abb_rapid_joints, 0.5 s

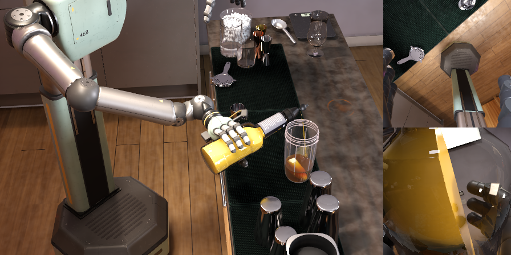R joints 79 12 -105 65 30 -74 93, 855 -100 238, 94 -34 -1, -6 -20 98, 55, tips 0 -40 144, 23 33 145, 0 33 145, -23 33 145. L joints 154 21 -136 88 -84 57 -135, 516 222 430, 0 0 -100, 0 -100 0, 126, tips 0 76 145, 23 -74 147, 0 -74 147, -23 -74 147. Torso joints 832. Camera 1605 -1044 1323, -54 55 -64, 73 68 -4
T_ROB_R: MoveAbsJ [78.6,12.1,-105.4,65.0,29.6,-73.7,92.8], vmax, fine, tool0;
T_ROB_R: g_MoveTo 55.3;
T_ROB_R: Set_thumb [0.0,-40.3,143.7];
T_ROB_R: Set_index [23.0,32.6,145.1];
T_ROB_R: Set_middle [0.0,32.7,145.3];
T_ROB_R: Set_ring [-23.0,32.8,145.4];
T_ROB_L: MoveAbsJ [154.4,21.3,-135.8,88.1,-83.8,57.3,-135.1], vmax, fine, tool0;
T_ROB_L: g_MoveTo 126.1;
T_ROB_L: Set_thumb [0.0,75.7,144.9];
T_ROB_L: Set_index [23.0,-74.1,146.5];
T_ROB_L: Set_middle [0.0,-74.1,146.5];
T_ROB_L: Set_ring [-23.0,-74.1,146.5];
Set_torso [832.3];

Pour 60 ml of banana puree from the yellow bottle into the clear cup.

T_ROB_R: MoveAbsJ [75.4,13.4,-101.5,66.1,37.0,-69.2,104.2], vmax, fine, tool0;
T_ROB_R: g_MoveTo 40.6;
T_ROB_R: Set_thumb [0.0,-9.2,136.7];
T_ROB_R: Set_index [23.0,20.7,143.3];
T_ROB_R: Set_middle [0.0,19.6,143.5];
T_ROB_R: Set_ring [-23.0,19.5,143.5];
T_ROB_L: MoveAbsJ [154.5,21.5,-135.7,88.4,-83.8,57.2,-134.9], vmax, fine, tool0;
